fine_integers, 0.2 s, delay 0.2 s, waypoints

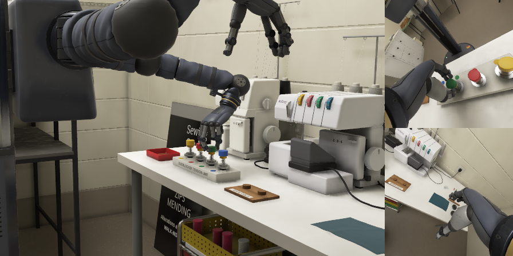R 380 -363 1138, 0 0 -100, 100 0 0, 96, tips 15 -12 123, 21 106 124, 4 106 125, -13 107 122, -28 104 102. L 565 179 831, 0 0 -100, 96 27 0, 29, tips 14 -24 124, 23 -69 125, 6 -68 125, -10 -43 56, -22 -42 51. Base. Camera -169 -1252 1134, 42 90 -15, 91 -42 1
38027,-36286,113771,-22219,-22198,10,9600,1494,-1205,12306,2111,10565,12424,395,10633,12532,-1255,10669,12163,-2815,10436,10223,56530,17898,83125,-19009,-24995,-5,2943,1439,-2421,12430,2347,-6894,12483,649,-6834,12528,-998,-4327,5579,-2198,-4186,5075,0,0,0

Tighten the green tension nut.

38061,-36215,113793,-22226,-22203,17,9600,1492,-1201,12307,2112,10562,12425,393,10631,12533,-1256,10666,12164,-2815,10434,10224,56585,17977,83111,-7422,-30552,-68,3237,1539,-2221,12430,2341,-6963,12482,649,-7034,12528,-994,-3997,6123,-2105,-3860,5497,20,-2,4
